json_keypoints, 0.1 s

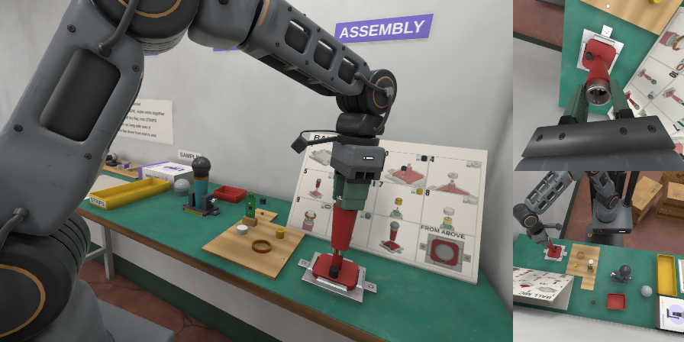R 389 -335 172, 0 -1 -100, 93 36 0, 37. Base. Camera -63 -305 319, 92 31 -25, 34 -94 7
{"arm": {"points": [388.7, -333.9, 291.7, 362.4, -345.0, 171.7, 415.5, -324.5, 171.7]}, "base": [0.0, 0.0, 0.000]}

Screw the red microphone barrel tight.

{"arm": {"points": [387.1, -332.5, 290.6, 364.7, -330.7, 170.4, 411.2, -336.7, 170.8]}}
